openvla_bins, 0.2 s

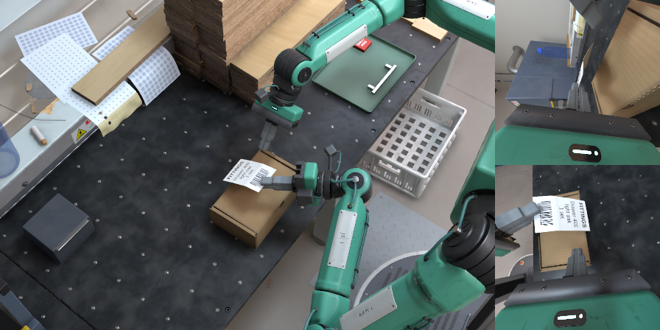R 41 -51 1599, -32 85 43, -82 -47 32, 0. L 44 41 1521, -97 -4 23, 16 62 77, 0. Base. Camera 2308, -2 -54 -84

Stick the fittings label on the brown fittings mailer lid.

128 128 128 128 128 128 0 146 124 132 130 126 128 0 128 128 128
